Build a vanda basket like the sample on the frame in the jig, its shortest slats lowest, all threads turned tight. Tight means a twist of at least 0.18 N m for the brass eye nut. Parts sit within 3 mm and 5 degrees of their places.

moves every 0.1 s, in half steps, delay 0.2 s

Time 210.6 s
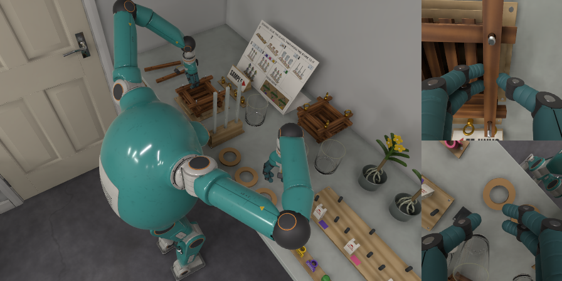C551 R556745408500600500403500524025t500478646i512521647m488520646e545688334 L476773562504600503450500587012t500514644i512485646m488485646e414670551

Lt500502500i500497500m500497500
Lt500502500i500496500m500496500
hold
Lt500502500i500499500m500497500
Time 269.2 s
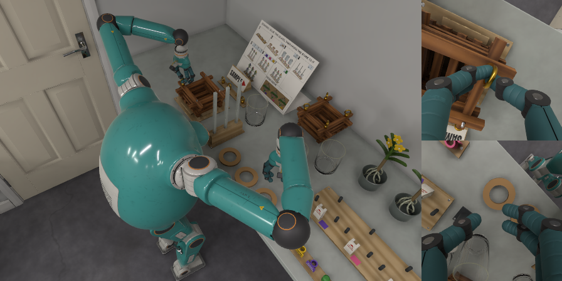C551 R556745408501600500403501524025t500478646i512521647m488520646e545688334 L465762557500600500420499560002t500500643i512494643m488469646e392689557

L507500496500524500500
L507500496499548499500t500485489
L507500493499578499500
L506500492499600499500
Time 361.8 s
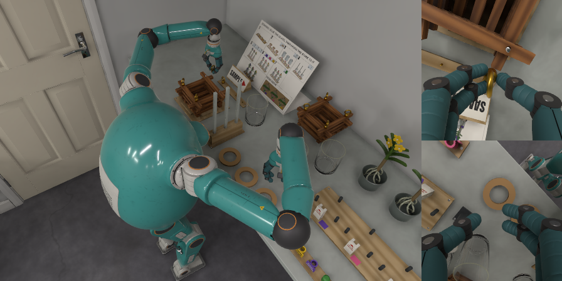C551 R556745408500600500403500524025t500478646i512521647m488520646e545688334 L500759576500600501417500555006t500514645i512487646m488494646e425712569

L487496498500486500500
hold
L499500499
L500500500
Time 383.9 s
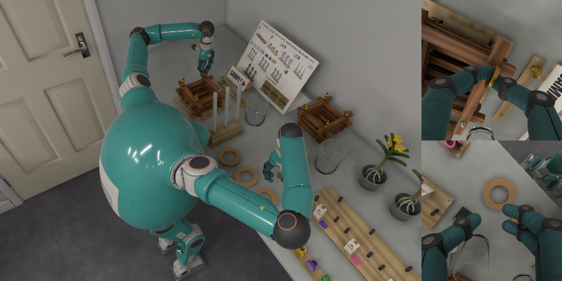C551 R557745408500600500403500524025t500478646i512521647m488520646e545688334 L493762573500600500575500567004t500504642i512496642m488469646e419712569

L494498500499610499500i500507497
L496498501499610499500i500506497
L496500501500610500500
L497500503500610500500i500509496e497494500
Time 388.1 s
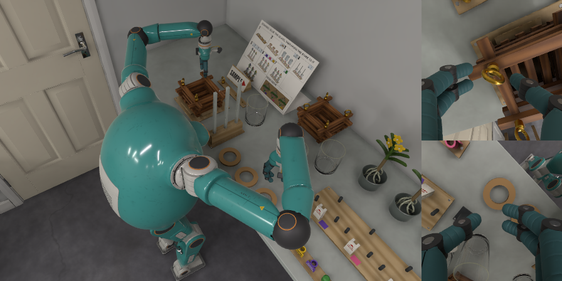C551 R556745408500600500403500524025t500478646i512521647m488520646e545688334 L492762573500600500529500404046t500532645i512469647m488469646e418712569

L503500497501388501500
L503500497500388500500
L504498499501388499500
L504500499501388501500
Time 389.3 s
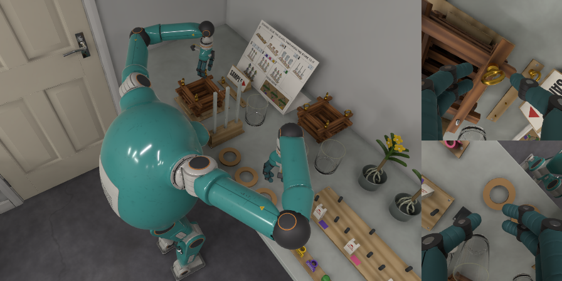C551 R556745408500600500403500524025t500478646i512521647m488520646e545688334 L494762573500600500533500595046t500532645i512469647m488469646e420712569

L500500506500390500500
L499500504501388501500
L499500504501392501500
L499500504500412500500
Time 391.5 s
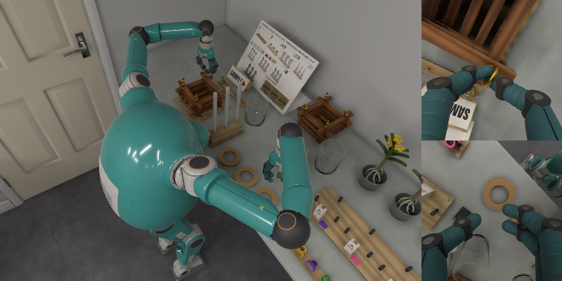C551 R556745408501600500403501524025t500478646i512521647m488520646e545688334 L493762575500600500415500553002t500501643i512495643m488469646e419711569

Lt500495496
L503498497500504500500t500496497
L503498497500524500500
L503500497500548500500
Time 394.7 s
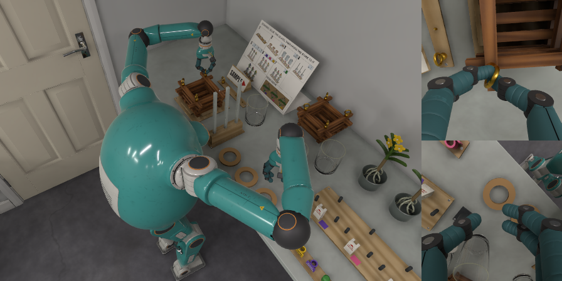C551 R556745408500600500403500524025t500478646i512521647m488520646e545688334 L492762575500600500405500467004t500503642i512496642m488469646e419713569

hold
Lt500509502i500489504
Lt500516502i500485504
Lt500516502
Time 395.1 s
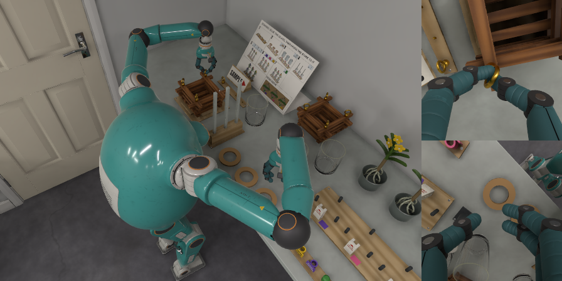C551 R556745408500600500403500524025t500478646i512521647m488520646e545688334 L492762575500600500404500472005t500504642i512495643m488469646e419713569

Lt500517502i500486502
Lt500517501i500487501
Li500488501
Lt500507500i500492500
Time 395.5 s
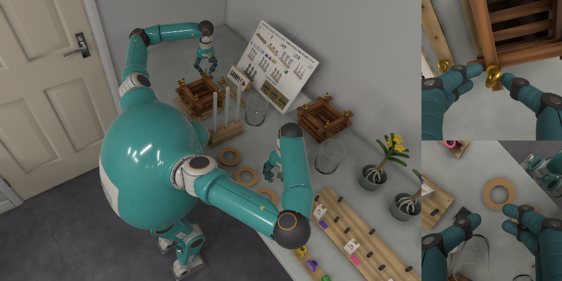C551 R556745408500600500403500524025t500478646i512521647m488520646e545688334 L493762575500600500404500472035t500525645i512477646m488469646e419713569

hold
hold
hold
L500500500500478500500
L497500500500450500500
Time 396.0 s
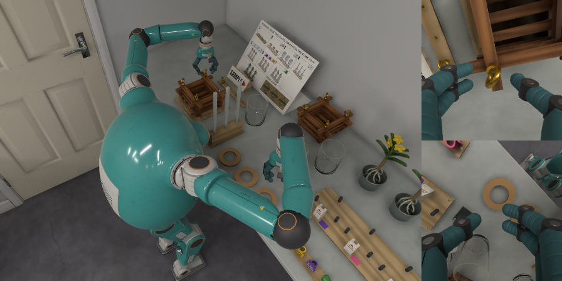C551 R556745408500600500403500524025t500478646i512521647m488520646e545688334 L493762575500600500404500472046t500532645i512469646m488469646e419713569

L496500499500422500500
L496500499500402500500
L497500497500392500500
L497500497500388500500
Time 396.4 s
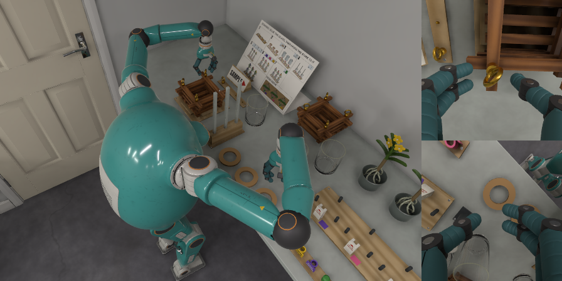C551 R556745408500600500403500524025t500478646i512521647m488520646e545688334 L492762575500600500425500434046t500532645i512469646m488469646e418713569

L499500496501388501500
L499500496501388501500
L499500496501388501500e497490500
L500500497501388499500
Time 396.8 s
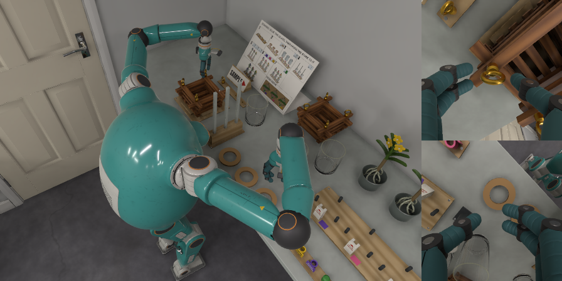C551 R556745408500600500403500524025t500478646i512521647m488520646e545688334 L492762574500600500498500400046t500532645i512469646m488469646e418713569

L501498496501390499500
L501498496500390500500
L503500497501388501500
L506502497501388501500
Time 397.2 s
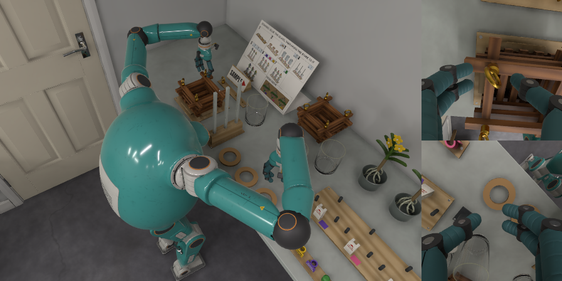C551 R556745408500600500403500524025t500478646i512521647m488520646e545688334 L492762573500600500573500432046t500532645i512469646m488469646e417711569

L506500497500388500500
L504500499500388500500
L503500500500390500500
L504500501500390500500
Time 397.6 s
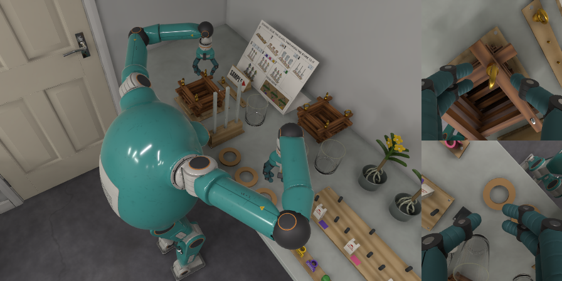C551 R557745408500600500403500524025t500478646i512521647m488520646e545688334 L493762573500600500600500509046t500532645i512469646m488469646e419712569

L504500501501388501500
L503500503501388501500
L503500503500388500500
L503500503500388500500
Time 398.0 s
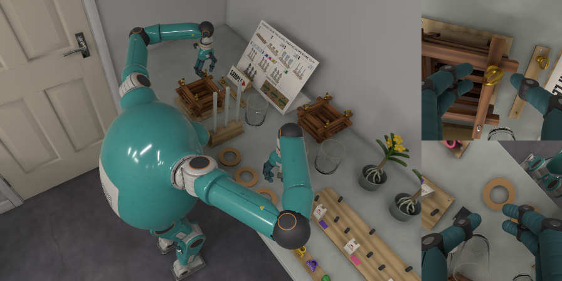C551 R556745408500600500403500524025t500478646i512521647m488520646e545688334 L493762573500600500561500579046t500532645i512469646m488469646e420712569

L501500504501388501500
L500500506501390501500e500492500
L500500506500390500500
L499500504500392500500
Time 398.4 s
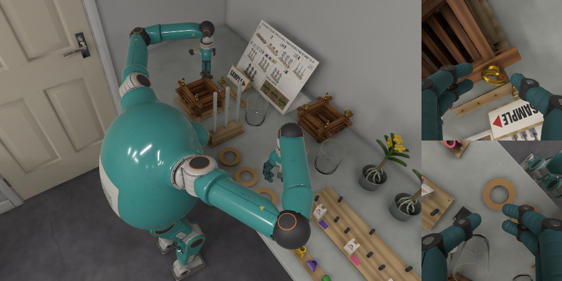C551 R556745408500600500403500524025t500478646i512521647m488520646e545688334 L494762574500600500482500598046t500532645i512469646m488469646e420712569

L497500503501410501500
L499500501501436501500
L500500500500466500500
hold
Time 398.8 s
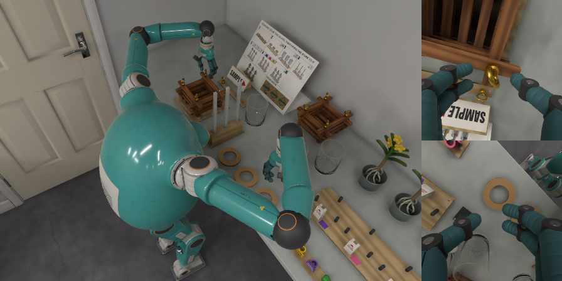C551 R556745408500600500403500524025t500478646i512521647m488520646e545688334 L494762574500600500422500562046t500532645i512469646m488469646e420711569

hold
hold
Lt500486501i500510501
Lt500482498i500516497
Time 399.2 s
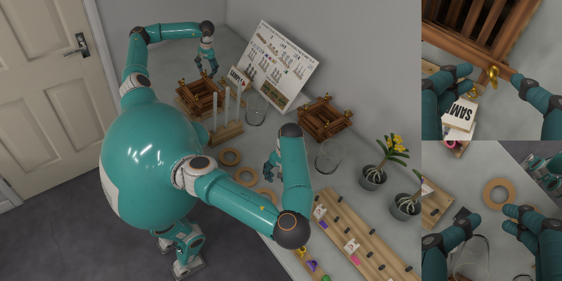C551 R556745408500600500403500524025t500478646i512521647m488520646e545688334 L494762574500600500416500555046t500532645i512469646m488469646e420711569

Lt500481497i500517496
Lt500481495i500517495
Lt500483495i500514496
Lt500483495i500513497
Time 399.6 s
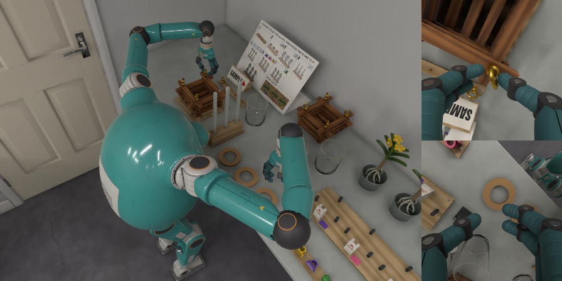C551 R556745408500600500403500524025t500478646i512521647m488520646e545688334 L493762574500600500416500555017t500512643i512487643m488469646e420711569

Lt500484495i500513496
Lt500485495i500513495
Lt500484494i500514494
Lt500483492i500515492
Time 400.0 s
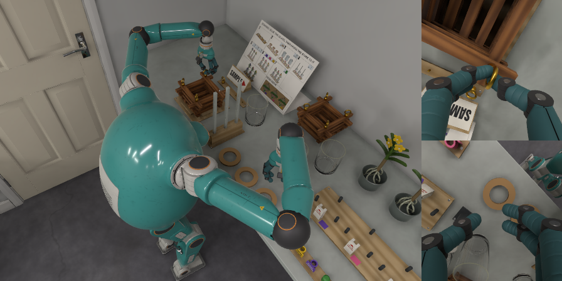C551 R556745408500600500403501524025t500478646i512521647m488520646e545688334 L493762575500600500416500555003t500502643i512494643m488469646e419711569

Lt500483490i500516490
hold
L506502497500504500500
L507500496499522499500
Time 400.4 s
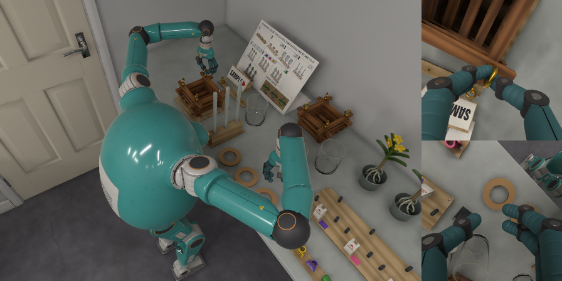C551 R556745408500600500403500524025t500478646i512521647m488520646e545688334 L493762575499600500416500555002t500501643i512494643m488469646e419711569

L506500494499546499500
L506500494499574499500
L504500493499596499500
L503500492499604499500
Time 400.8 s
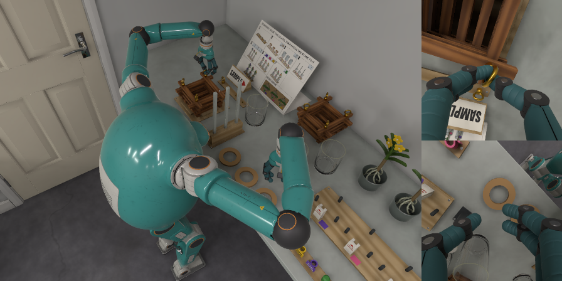C551 R556745408500600500403500524025t500478646i512521647m488520646e545688334 L493762575500600500438500578002t500500643i512495642m488469646e420711569

L501500490500608500500
L501502490500608500500
L500502492497608500500
L497500491497608500500
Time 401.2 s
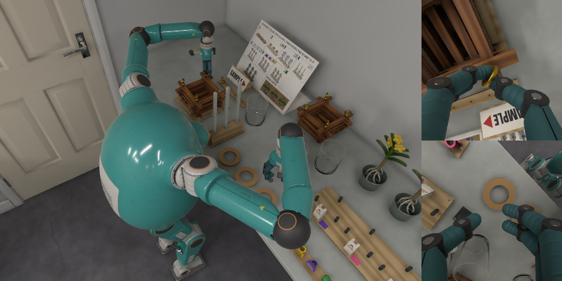C551 R557745408500600500403500524025t500478646i512521647m488520646e545688334 L494762574500600501511499599001t500500643i512495642m488469646e420712569

L496502493499606501500
L494502494500606500500
L493502496500608500500
L490502499499608501500
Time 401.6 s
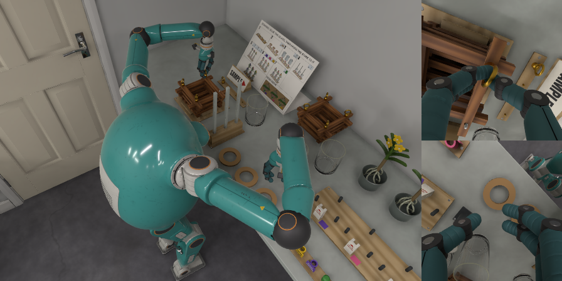C551 R557745408500600500403500524025t500478646i512521647m488520646e545688334 L494762573501600500578500562002t500500643i512495642m488469646e419712569

L490502499499602501500
L492502500500584500500
L493500501500562500500
L494500503501534501500
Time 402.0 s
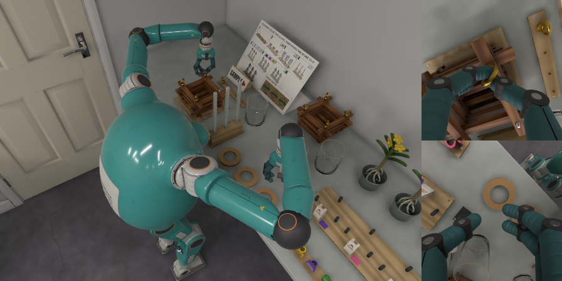C551 R557745408500600500403500524025t500478646i512521647m488520646e545688334 L493762572501600500600499495001t500500643i512495642m488469646e418712569

hold
hold
Lt500501498i500492504
Lt500511499i500485504
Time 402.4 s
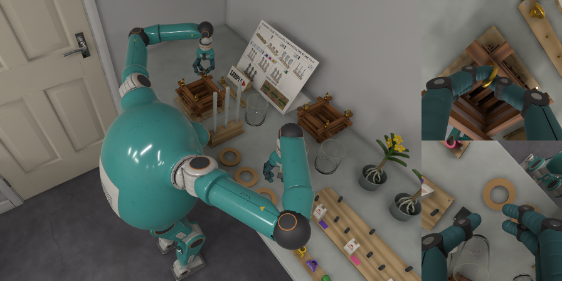C551 R557745408500600500403500524025t500478646i512521647m488520646e545688334 L493762572500600500598500480002t500500643i512495642m488469646e418712569

hold
L497500500t500512499i500487502
Lt500517502i500487501
Lt500520503i500488500
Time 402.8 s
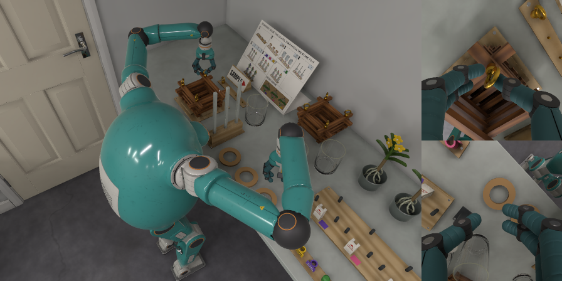C551 R556745408500600500403501524025t500478646i512521647m488520646e545688334 L492762573500600500598500480019t500511642i512481646m488469646e418712569

Lt500516503i500492500
hold
hold
hold
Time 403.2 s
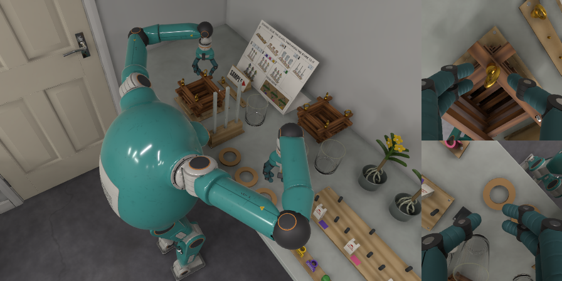C551 R556745408500600500403500524025t500478646i512521647m488520646e545688334 L492762573500600500598500480045t500531645i512469646m488469646e418712569

hold
L500500503500478500500
L499500504500452500500e499492499
L497498506500426500500
L497496506500406500500
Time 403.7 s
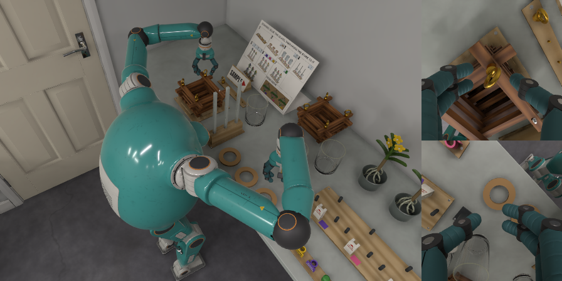C551 R556745408500600500403500524025t500478646i512521647m488520646e545688334 L492762573500600500600500497045t500531645i512469646m488469646e418712569

L497502503500396500500
L497500503500392500500
L497498500500394500500t500501500
L497498500500398500500
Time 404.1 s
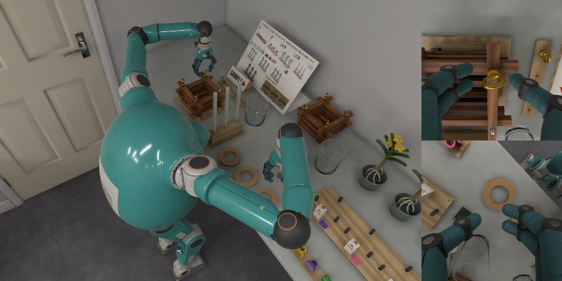C551 R557745408500600500403500524025t500478646i512521647m488520646e545688334 L491762574500600500575500566045t500531645i512469646m488469646e417711569

L499498499500416500500
L501498499500438500500
L501498499500466500500
L500500500
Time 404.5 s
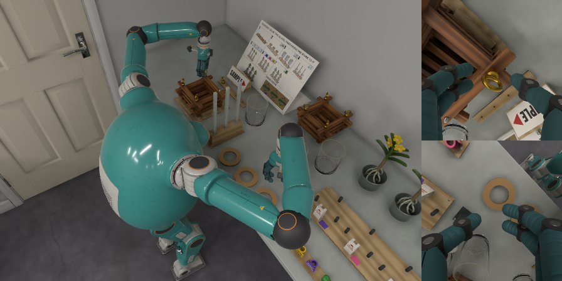C551 R556745408500600500403500524025t500478646i512521647m488520646e545688334 L491761574501600500522500598046t500532645i512469646m488469646e417710568

hold
hold
Lt500486501m500510501
hold
Lt500486501m500510501
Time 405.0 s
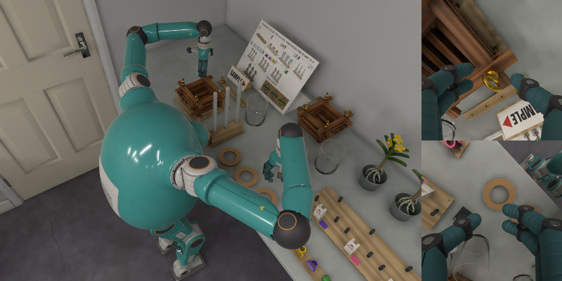C551 R556745408500600500403500524025t500478646i512521647m488520646e545688334 L491761574501600500518500598046t500532645i512469646m488469646e417710568

Lt500485498m500512499
Lt500488498m500512499
Lm500513498
Lt500493498
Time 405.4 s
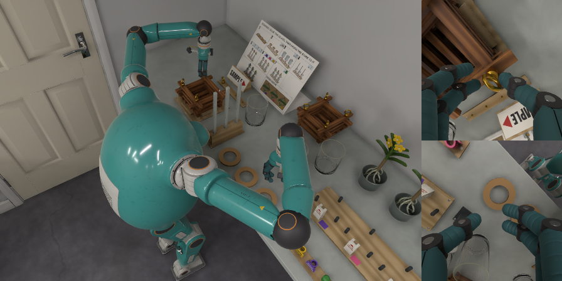C551 R556745408500600500403500524025t500478646i512521647m488520646e545688334 L491761574501600500518500598020t500513646i512469646m488483647e417710568

Lt500493499
Lt500493499
Lm500501500
Lt500498499m500501500
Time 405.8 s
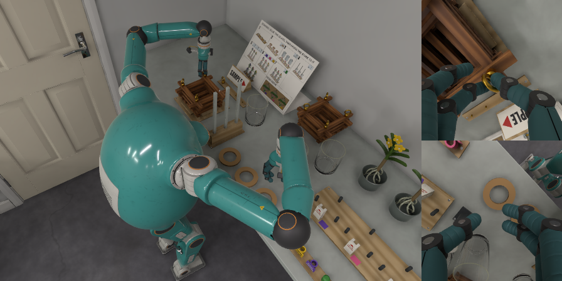C551 R556745408500600500403500524025t500478646i512521647m488520646e545688334 L491761574500600500518500598007t500505644i512469646m488493646e417710568

Lt500502499
L501500499500504500500t500506500
L500500500500522500500t500509500
L501500501500546500500t500509501
L501500504500574500500
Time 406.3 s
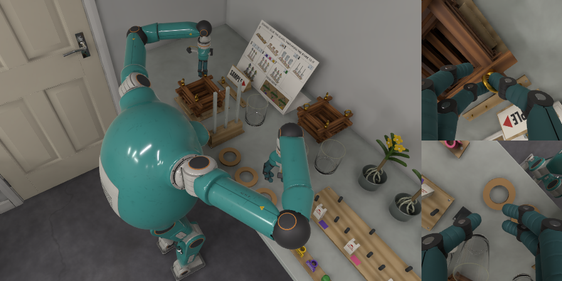C551 R556745408500600500403500524025t500478646i512521647m488520646e545688334 L491761574501600500521500598009t500507644i512469646m488493646e417710568

L503500506500596500500t500501501
L503500506500606500500t500497501
L504500504500606500500m500501499
L503500503500608500500t500498501m500502499
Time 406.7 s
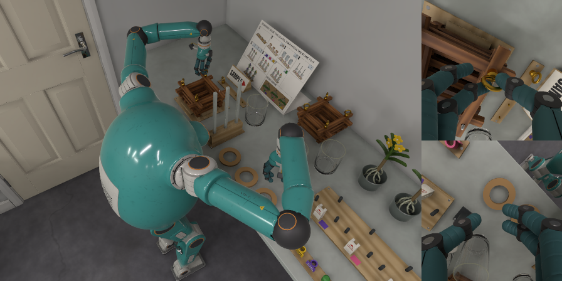C551 R556745408500600500403500524025t500478646i512521647m488520646e545688334 L491761574500600500572500570014t500513645i512469646m488493646e417711569

L504500501500608500500
L504502501500608500500m500503499
L504502501500604500500
L503502500500586500500
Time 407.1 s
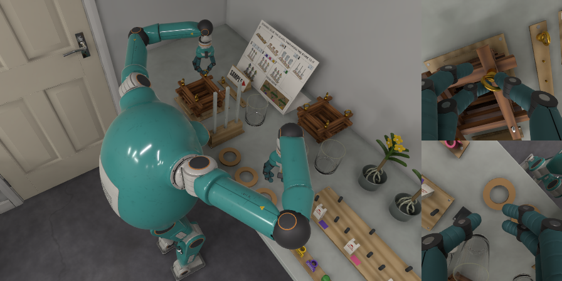C551 R557745408500600500403500524025t500478646i512521647m488520646e545688334 L493761575500600500600500497013t500512646i512469646m488493646e419712569

L503500500499564501500m500501500
L500502500499536501500m500499500
L500502500
hold
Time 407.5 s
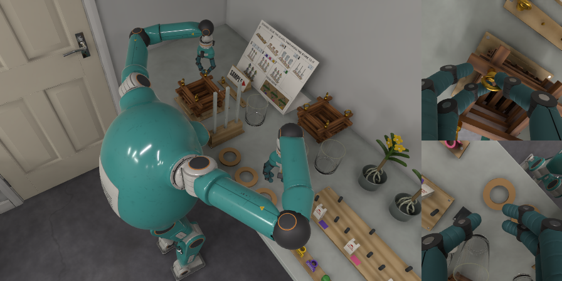C551 R556745408500600500403500524025t500478646i512521647m488520646e545688334 L493761575500600500583500444013t500512647i512469646m488494646e420713569

hold
L500502500500516500500
L500502500500536500500
L501502499500554500500
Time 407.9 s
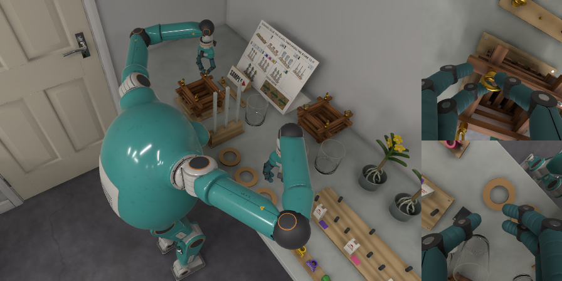C551 R557745408500600500403500524025t500478646i512521647m488520646e545688334 L493761575500600500581500441013t500512646i512469646m488494645e420713569

L501502499500566500500
L501500499500562500500
L500502500500546500500
L500502500500526500500m500497502
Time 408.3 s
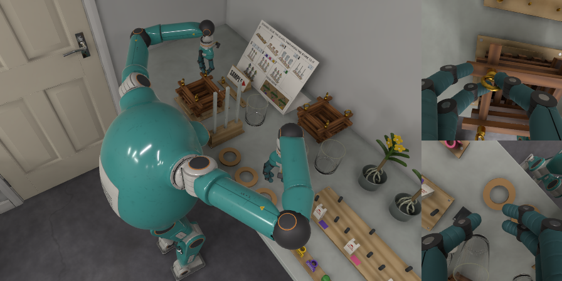C551 R557745408500600500403500524025t500478646i512521647m488520646e545688334 L494761574500600500552500415013t500512646i512469646m488495645e420713569

Lm500495503
L499502501m500494504
Lm500492504
L499504501499504499500m500491504
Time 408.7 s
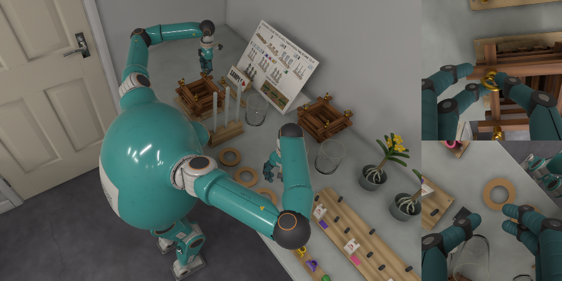C551 R556745408500600500403500524025t500478646i512521647m488520646e545688334 L494761574500600500539500408012t500512647i512469646m488496644e420713569

L499504501499512499500m500489505
L500504500499520501500
L500504500499524501500
L499504501500524500500e497494500
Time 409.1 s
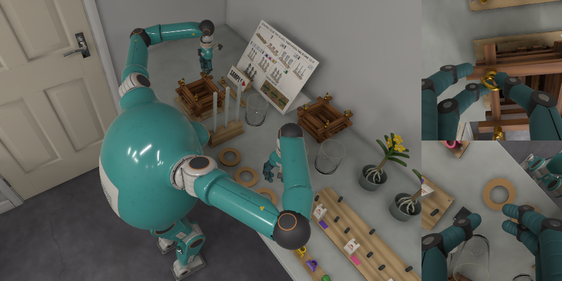C551 R556745408500600500403500524025t500478646i512521647m488520646e545688334 L494761574501600500535500406012t500512647i512469646m488496645e420713569

L499504501500516500500
L499504501499504501500
L499504504499478501500
L499504504500460500500
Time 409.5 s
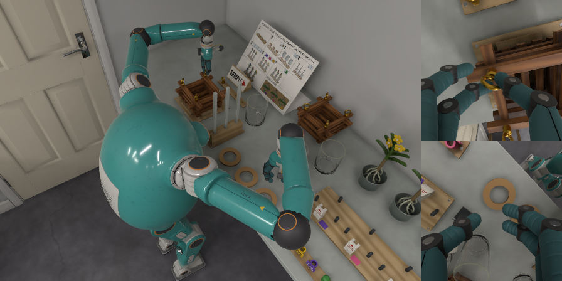C551 R556745408500600500403500524025t500478646i512521647m488520646e545688334 L494761574500600501525500403012t500512647i512469646m488495646e420712569

L497504503500470500500m500499499
Lm500502497
L499500501t500499500m500505496
L500500500500500500500m500506495
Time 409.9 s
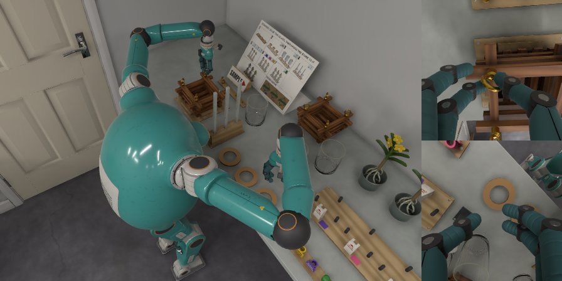C551 R556745408500600500403500524025t500478646i512521647m488520646e545688334 L494761574500600500544500410014t500511646i512469646m488491647e420713569

Lt500499501m500506497
Lt500509500m500493500
Lt500510498m500490500
Lt500509497m500491499
Lt500509496m500490499
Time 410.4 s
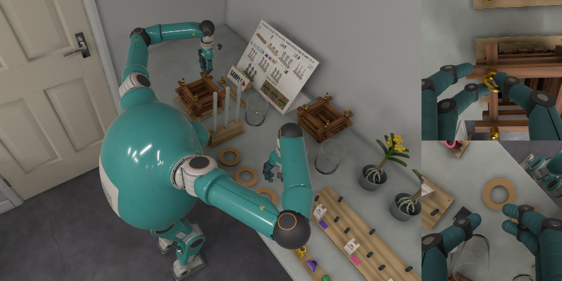C551 R556745408500600500403500524025t500478646i512521647m488520646e545688334 L494761575500600500544500410016t500515647i512469646m488493643e420713569

Lt500516499m500487501
Lt500513501m500483503
Lt500507502m500486504
Lt500501501
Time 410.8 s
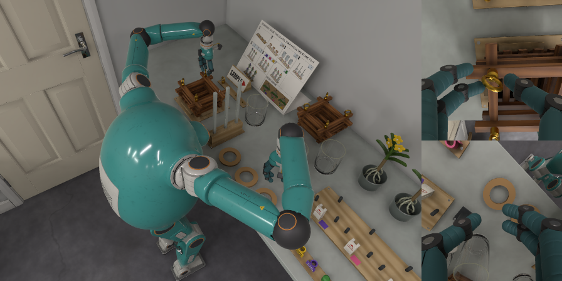C551 R556745408500600500403500524025t500478646i512521647m488520646e545688334 L494761574500600500544500410038t500530644i512469646m488480643e420713569

Lm500497501
Lt500499500
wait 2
L500488500t500492500i500508500m500508500
L500472500t500488500i500511500m500511500
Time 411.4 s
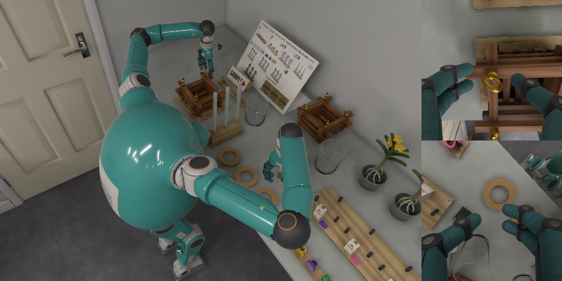C551 R556745408500600500403500524025t500478646i512521647m488520646e545688334 L494761575500600500544500410047t500533645i512469646m488469646e420713569

L500450500t500498500i500501500m500501500
L500436500t500493498i500506499m500506499
L500440503499496499500t500497500i500503500m500503500
L500458508500492500500
